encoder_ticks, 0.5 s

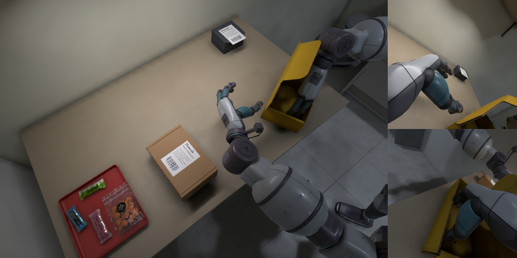R joints 62 44 -44 98 80 -68 -52, 692 -172 22, 11 0 -99, 12 99 1, 91, tips 19 2 153, 30 114 154, 6 113 155. L joints 69 16 -33 62 101 -51 7, 893 -39 142, -24 -92 -31, -96 26 -4, 95, tips 21 0 154, 30 -116 155, 6 -116 155. Torso joints 469. Base. Camera 846 435 776, 22 -40 -89, -91 -41 -4
2750,2549,1551,3160,2962,1269,1459,91,19,2,153,30,114,154,6,113,155,2837,2233,1676,2751,3195,1469,2125,95,21,0,154,30,-116,155,6,-116,155,469,0,0,2048

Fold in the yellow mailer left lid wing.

2746,2547,1549,3154,2958,1274,1454,89,22,3,153,30,113,154,6,113,155,2775,2275,1675,2870,3157,1525,2194,83,21,-5,154,29,-108,155,6,-107,155,469,0,0,2048
